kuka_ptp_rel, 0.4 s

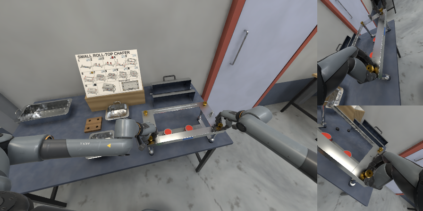R joints 21 64 -38 103 56 -44 13, 589 -300 190, 0 0 -100, 91 41 0, 23, tips 17 27 123, 25 69 125, 6 65 124, -14 43 57. L joints 35 66 -73 128 23 -48 51, 455 93 189, -1 1 -100, -80 60 2, 26, tips 16 -26 124, 25 -68 124, 6 -70 124, -14 -43 57. Torso joints 803. Base. Camera 130 9 780, 70 8 -71, 12 -99 0

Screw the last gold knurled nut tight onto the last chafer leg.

R: PTP_REL {A1 10.76, A2 -2.92, A3 -0.07, A4 -15.85, A5 37.82, A6 -14.43, A7 -60.24}
R: GRIP(21.1)
R: SET_thumb({thumb_x 0.0, thumb_y 2.9, thumb_z 0.0})
R: SET_index({index_x 0.3, index_y -0.9, index_z -0.2})
R: SET_middle({middle_x 0.0, middle_y 1.0, middle_z -0.1})
R: SET_ring({ring_x -0.1, ring_y -3.1, ring_z 9.5})
L: PTP_REL {A1 -6.11, A2 -14.90, A3 3.20, A4 -1.88, A5 -15.53, A6 -32.48, A7 30.96}
L: GRIP(20.2)
L: SET_thumb({thumb_x 1.0, thumb_y -5.7, thumb_z -1.5})
L: SET_index({index_x 0.0, index_y 3.1, index_z 0.2})
L: SET_middle({middle_x 0.0, middle_y 1.3, middle_z 0.3})
L: SET_ring({ring_x -0.1, ring_y 3.1, ring_z 9.5})
SET_base({forward 0.0, left 0.0, turn_left 0.04})
